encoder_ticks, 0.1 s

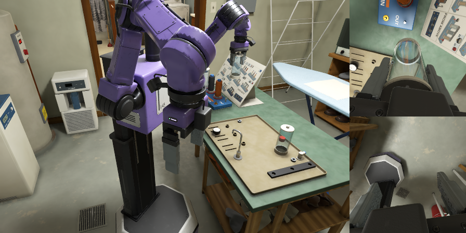R joints 170 -14 -35 100 47 -96 -8, 419 -384 416, 0 0 -100, 0 -100 0, 94. L joints 140 -2 -86 113 67 -85 67, 212 588 307, 0 0 -100, 59 81 0, 58. Torso joints 725. Base. Camera 606 -720 736, -46 72 -51, 85 53 -1
3978,1886,1652,3188,2580,961,1958,94,3645,2029,1066,3339,2810,1084,2806,58,725,0,0,2048

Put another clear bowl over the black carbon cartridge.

3978,1886,1652,3189,2579,963,1957,94,3647,2100,965,3298,2815,1041,3029,48,726,0,0,2048
